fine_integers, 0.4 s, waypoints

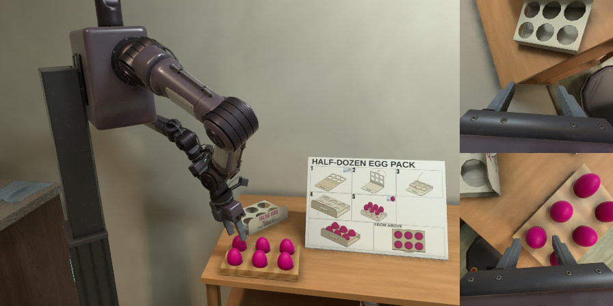R 302 -238 77, 28 -8 -96, 14 -98 13, 54. L 403 85 119, 46 -26 -85, -87 -33 -37, 74. Base. Camera -199 -1147 677, 45 84 -31, 87 -49 -5
30167,-23849,7653,29985,2395,4127,5420,40318,8514,11909,-23553,17760,-8376,7386,0,0,0

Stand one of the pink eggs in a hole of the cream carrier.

30811,-24045,5311,29988,2387,4100,5420,40340,8501,11927,-23544,17757,-8383,7387,4,14,2
